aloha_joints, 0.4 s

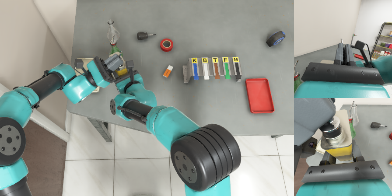R joints -28 49 101 12 -30 154, 720 92 158, 80 47 -38, 50 -87 -1, 42. L joints 5 46 89 110 78 31, 715 96 265, 47 -79 38, -86 -51 0, 6. Camera 285 -18 1027, 36 1 -93, 2 -100 0
[0.092, 0.797, 1.561, 1.922, 1.355, 0.546, 0.06, -0.489, 0.860, 1.767, 0.211, -0.525, 2.681, 0.44]

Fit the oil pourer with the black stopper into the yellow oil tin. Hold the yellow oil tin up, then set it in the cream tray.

[0.088, 0.783, 1.562, 1.912, 1.334, 0.561, 0.00, -0.491, 0.855, 1.769, 0.217, -0.519, 2.672, 0.34]
